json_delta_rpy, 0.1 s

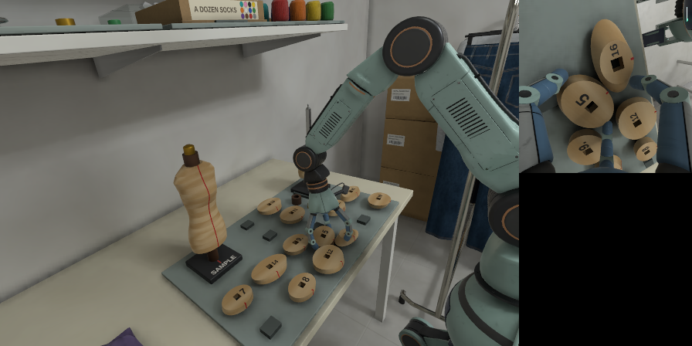R 337 100 40, -29 -1 -96, -69 70 20, 98, tips 0 -64 147, 39 23 147, -51 34 147. Base. Camera -63 650 569, 72 -55 -41, -64 -76 -10

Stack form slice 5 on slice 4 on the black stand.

{"arm": {"position": {"x": 0.0, "y": 0.0, "z": 1.0}, "grip": 0.59, "thumb": {"thumb_x": 0.0, "thumb_y": -2.1, "thumb_z": 0.0}, "index": {"index_x": 2.9, "index_y": 1.0, "index_z": 0.0}, "middle": {"middle_x": -3.0, "middle_y": 0.9, "middle_z": 0.0}}}
